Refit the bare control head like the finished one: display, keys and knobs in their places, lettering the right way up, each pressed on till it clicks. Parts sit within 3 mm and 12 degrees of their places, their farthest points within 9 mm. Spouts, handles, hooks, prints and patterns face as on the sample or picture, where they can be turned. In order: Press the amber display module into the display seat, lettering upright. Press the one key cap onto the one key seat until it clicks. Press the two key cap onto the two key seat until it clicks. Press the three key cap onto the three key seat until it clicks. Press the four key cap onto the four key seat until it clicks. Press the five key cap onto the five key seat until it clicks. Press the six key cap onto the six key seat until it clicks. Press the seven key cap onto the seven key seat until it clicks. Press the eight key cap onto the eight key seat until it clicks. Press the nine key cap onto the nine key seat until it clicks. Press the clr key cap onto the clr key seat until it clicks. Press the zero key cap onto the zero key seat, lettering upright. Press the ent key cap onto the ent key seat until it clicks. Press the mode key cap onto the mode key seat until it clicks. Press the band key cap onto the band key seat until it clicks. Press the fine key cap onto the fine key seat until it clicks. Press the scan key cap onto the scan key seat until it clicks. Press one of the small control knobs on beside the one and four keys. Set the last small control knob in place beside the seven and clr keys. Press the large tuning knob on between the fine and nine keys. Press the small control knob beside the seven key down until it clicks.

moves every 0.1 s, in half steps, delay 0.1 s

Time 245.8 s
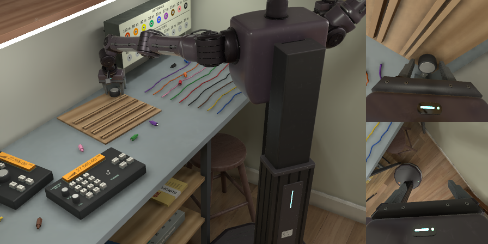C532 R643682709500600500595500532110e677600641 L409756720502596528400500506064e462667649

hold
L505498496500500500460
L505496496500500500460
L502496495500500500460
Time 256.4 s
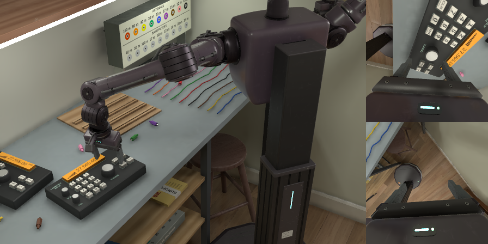C532 R643681709500600500595500532110e676599642 L429732558506597522405499530080e491632532

L521490492498496501500e475390576
L522488490498494501500e474412576
L522486490496494501500e476432571
L520486490496496501500e477450564
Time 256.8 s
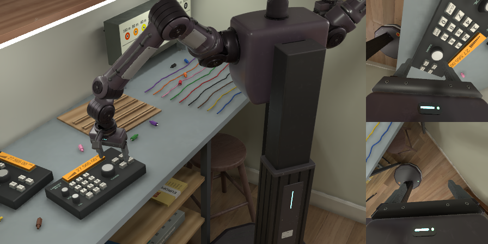C532 R643681709500600500595500532110e676599642 L434730556505598520404500527080e485607548

L519486488496496501500e480462559
L528488485494492502500e479462568
L555492470488484502500e470460591
L579492459482478503500e469468593
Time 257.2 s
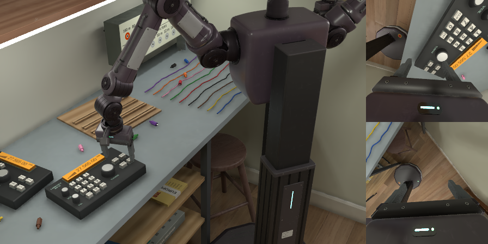C532 R643681709500600500595500532110e676599642 L440728553503599515402500521080e481597562

L581496460482478503500e479480568
L570502465484480504500e483494545
L549504473488484502500e484502530
L528502483494492500500e486504518
